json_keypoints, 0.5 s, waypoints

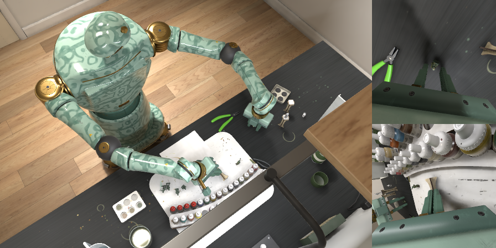R 724 135 779, 18 64 -75, 7 -77 -64, 2. L 645 397 764, 0 1 -100, 93 36 0, 30. Camera 980 -180 1950, -39 25 -89, 57 82 -1
{"right": {"points": [701.5, 58.4, 869.1, 722.9, 143.1, 786.1, 724.3, 126.3, 772.2]}, "left": {"points": [645.8, 396.4, 884.4, 668.5, 406.0, 764.3, 621.9, 388.3, 764.4]}}

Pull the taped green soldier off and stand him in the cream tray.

{"right": {"points": [701.2, 59.9, 870.1, 723.0, 142.8, 785.5, 724.2, 127.2, 772.9]}, "left": {"points": [649.6, 374.9, 896.5, 670.9, 407.1, 779.5, 618.1, 389.0, 778.3]}}
